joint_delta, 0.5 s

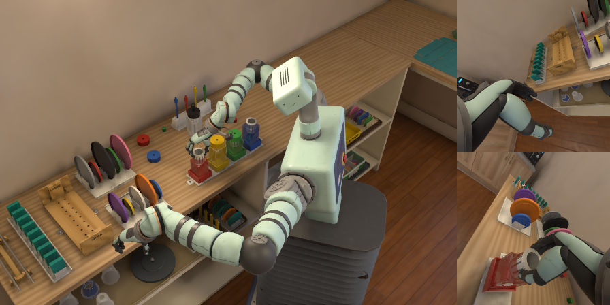R joints 84 57 -68 127 75 -82 88, 473 -58 124, 6 2 -100, 87 49 6, 31, tips 13 16 104, 21 59 106, 5 59 105. L joints 66 114 -57 111 105 -57 48, 484 465 201, 0 0 -100, -99 -14 0, 60, tips 13 -3 104, 20 -75 105, 6 -76 105. Torso joints 188. Base. Camera -23 1183 1361, 21 -70 -68, -96 -29 0

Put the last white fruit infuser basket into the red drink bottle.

R494498497496492507492504t500498500i500502500m500502500 L500498501499500498501501t500500500i500500500m500499500 B500500500
